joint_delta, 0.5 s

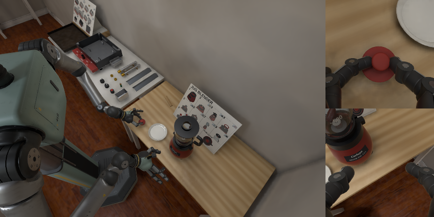R joints -5 48 -34 131 9 -63 137, 496 -219 260, 74 2 -67, 3 -100 0, 70, tips 0 -44 145, 23 102 129, 0 43 147, -23 102 129. L joints 5 40 -74 98 37 -38 138, 430 160 38, 71 -9 -70, -7 -100 6, 19, tips 0 20 145, 23 -77 145, 0 -16 145, -23 -76 145. Torso joints 927. Base. Camera 453 -448 1131, 13 52 -84, 97 -23 0

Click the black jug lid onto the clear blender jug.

R500500500500501501499501t500500500i500499500m500500500r500500500 L501497501499498498499485t500490497i500500500m500517493r500499500 B500500500
